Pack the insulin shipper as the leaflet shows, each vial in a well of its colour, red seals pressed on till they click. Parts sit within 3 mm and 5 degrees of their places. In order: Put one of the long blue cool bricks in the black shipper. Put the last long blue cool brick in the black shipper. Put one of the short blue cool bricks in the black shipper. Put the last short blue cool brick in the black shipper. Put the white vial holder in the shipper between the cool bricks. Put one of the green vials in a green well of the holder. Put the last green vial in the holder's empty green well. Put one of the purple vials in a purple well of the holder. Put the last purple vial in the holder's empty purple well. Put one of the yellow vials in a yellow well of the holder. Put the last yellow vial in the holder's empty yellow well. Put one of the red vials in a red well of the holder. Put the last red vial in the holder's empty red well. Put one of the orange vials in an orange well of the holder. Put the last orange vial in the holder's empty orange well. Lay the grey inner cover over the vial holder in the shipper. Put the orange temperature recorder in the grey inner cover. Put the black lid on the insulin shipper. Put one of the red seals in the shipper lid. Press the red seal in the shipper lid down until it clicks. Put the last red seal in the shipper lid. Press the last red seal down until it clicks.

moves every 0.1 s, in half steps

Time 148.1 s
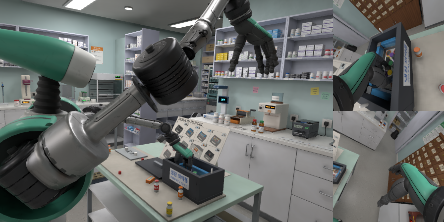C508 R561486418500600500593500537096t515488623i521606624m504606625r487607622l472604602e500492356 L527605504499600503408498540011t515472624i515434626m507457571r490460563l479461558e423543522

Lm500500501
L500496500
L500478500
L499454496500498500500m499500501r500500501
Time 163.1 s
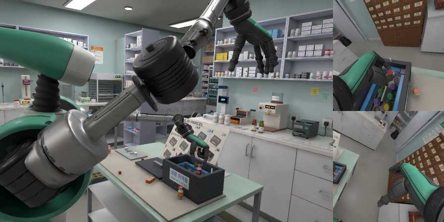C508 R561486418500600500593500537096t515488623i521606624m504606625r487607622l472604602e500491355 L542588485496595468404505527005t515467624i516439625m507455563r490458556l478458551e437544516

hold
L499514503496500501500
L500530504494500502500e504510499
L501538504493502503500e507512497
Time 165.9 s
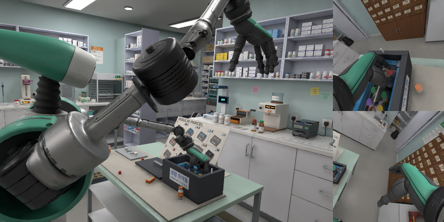C508 R561486418500600500593500537096t515488623i521606624m504606625r487607622l472604602e500492356 L542604485495598482404500528011t515472625i515435626m507455564r490458556l478458551e439545516

Lm499501507r500501506l501502505
Lm499500504r500501504l501501504
Lm500500502r500500503
Lm500500502r500500502l501501503
hold
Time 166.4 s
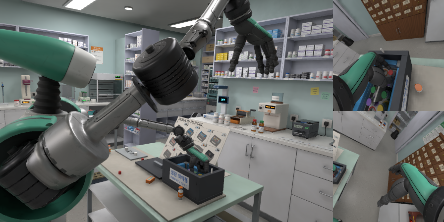C508 R561486418500600500593500537096t515488623i521606624m504606625r487607622l472604602e500492356 L542604485495598482404500528011t515472624i515435626m506457570r491460563l479461557e439545516

Lm500500502r500500502l500501503
L500496500m500500502r500500502
L500478500m500500502
L496454501m500500502r500500502l500499501
L486422509m500500502e483464511
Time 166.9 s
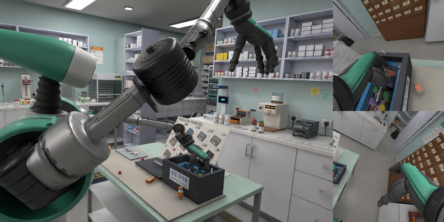C508 R561486418500600500593500537096t515488623i521606624m504606625r487607622l472604602e500492356 L541599485495598482404500528011t515472625i515435626m506457573r491460565l479461559e438544516

L470402522502498499500
L441416542506498498500
L415446562510498498500
L401476576510498498500
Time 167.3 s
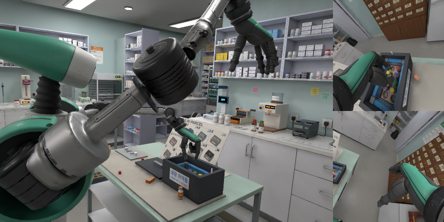C508 R561486417500600500593500537096t515488623i521606624m504606625r487607622l472604602e500492356 L530582493497599486404501526011t515472625i515435626m506457574r491460566l479461560e425537522

L395494578510498498500
L395508578510498498500
L395512578510498498500
L395514578512498498500
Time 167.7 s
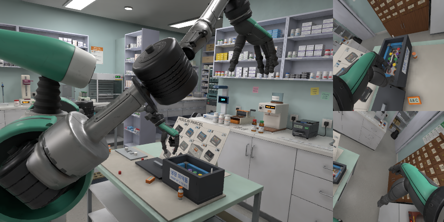C508 R561486418500600500593500537096t515488623i521606624m504606625r487607622l472604602e500492356 L507582511500600494403501525011t515472625i515435626m506457574r491460566l479461560e401538525

L395514578512498498500
L395514578510498498500
L395514578510498498500
L397514578510498498500e411504468
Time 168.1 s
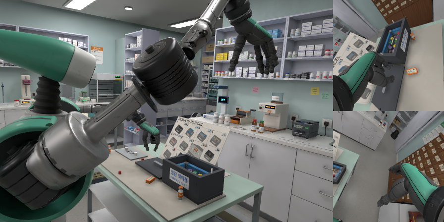C508 R561486418500600500593500537096t515488623i521606624m504606625r487607622l472604602e500492356 L485585528503600502403502523011t515472625i515435626m506457574r491460566l479461560e378539520

L397514578510498498500e418508465
L397514578510496498500
L397512578510496498500
L394516577510498498500
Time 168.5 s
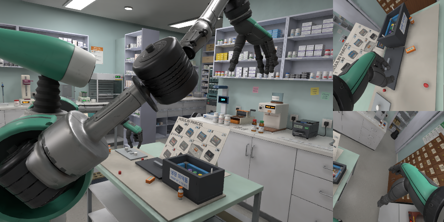C508 R561486418500600500593500537096t515488623i521606624m504606625r487607622l472604602e500492356 L462588545505599510402503521011t515472625i515435626m506457574r491460566l479461560e362540511

L397514578512498498500
L399514577512496498500e462514467
L399512577510496498500e470520471
L397512578510498498500
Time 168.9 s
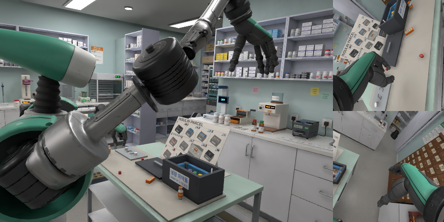C508 R561486418500600500593500537096t515488623i521606624m504606625r487607622l472604602e500492356 L440591562507598518402504519011t515472625i515435626m506457574r491460566l479461560e353543504

L397514578513498499500
L397514578513496499500
L397514578510496498500
L399516577510498498500
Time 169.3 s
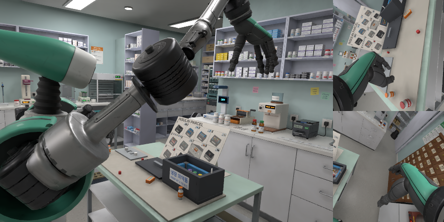C508 R561486418500600500593500537096t515488623i521606624m504606625r487607622l472604602e500492356 L417594579508596526401504517011t515472625i515435626m506457574r491460566l479461560e350545501

L406520572512498498500
L427522556510498498500
L450522536506498500500
L475512518
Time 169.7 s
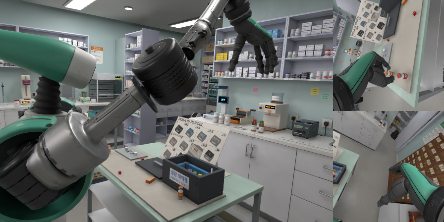C508 R561486418500600500593500537096t515488623i521606624m504606625r487607622l472604602e500492356 L400599592510594532401505516011t515472625i515435626m506457574r491460566l479461560e353548503

hold
L500500500501500502500
hold
L500504500t500502500i500497500
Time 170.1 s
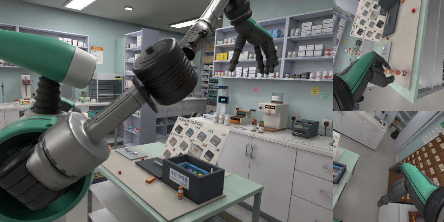C508 R561486418500600500593500537096t515488623i521606624m504606625r487607622l472604602e500492356 L399599593509594533401504516011t515472625i515435626m506457574r491460566l479461560e353548504

L502526499t500503500
L503550501
L501548502t500501500
L500534500
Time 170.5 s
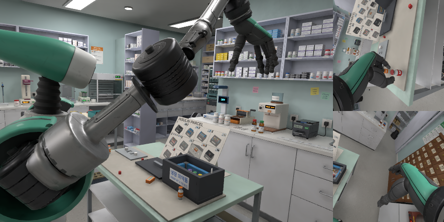C508 R561486418500600500593500537096t515488623i521606624m504606625r487607622l472604602e500492356 L399607593509594533401504516015t515475625i516432626m506457574r491460566l479461560e354550504

L499516498
L499504498
hold
hold
Lt500496500i499503500
